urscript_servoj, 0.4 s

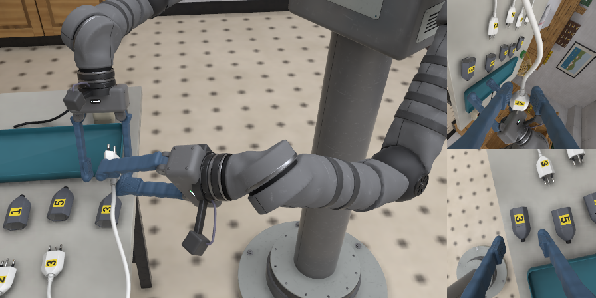R joints 61 25 -59 83 -146 98 -34, 643 -74 74, 21 30 -93, 78 -62 -2, 59. L joints 33 8 -5 90 -140 85 40, 682 62 182, 49 -81 -31, 44 -7 89, 32. Camera 875 549 658, -49 -59 -64, -77 63 0
servoj([1.0666, 0.4367, -1.0224, 1.4491, -2.5440, 1.7107, -0.5906]) # right
rq_move(135) # right
servoj([0.5725, 0.1402, -0.0884, 1.5771, -2.4471, 1.4781, 0.7033]) # left
rq_move(190) # left

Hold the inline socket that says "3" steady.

servoj([1.0776, 0.4377, -1.0553, 1.4539, -2.5521, 1.6978, -0.5663]) # right
servoj([0.6163, 0.1626, -0.1252, 1.5351, -2.4946, 1.5291, 0.7702]) # left
rq_move(254) # left
